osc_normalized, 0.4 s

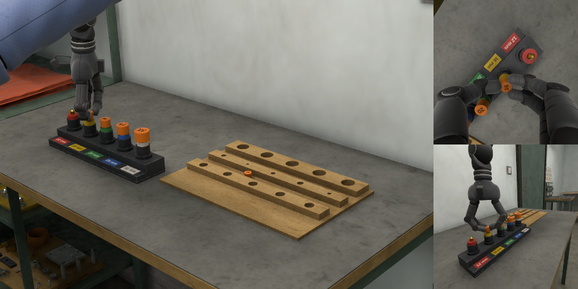R 604 146 95, -1 6 -100, 69 72 3, 10, tips 0 -19 158, 15 13 160, -15 14 160. Camera -223 -1445 751, 57 72 -39, 78 -63 -4

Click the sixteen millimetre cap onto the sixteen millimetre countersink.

[-0.002, 0.000, -0.058, 0.000, 0.000, 0.000, 1.00, 0.000, 0.025, -0.010, 0.000, -0.014, -0.012, 0.000, -0.013, -0.013]
